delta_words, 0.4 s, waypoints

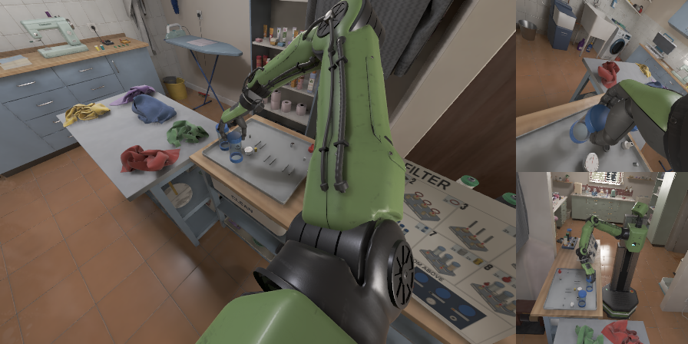R -94 415 553, 0 100 -1, -100 0 4, 50, tips 15 13 124, 24 79 125, 6 78 125, -10 42 56. Base. Head -49 48. Camera 567, 0 75 66, 100 0 0

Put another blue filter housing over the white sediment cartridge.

R left 27 up 37 away 20 cw 9 close 14t502527495i499487498m500486497r500500500 B500500500 E500500
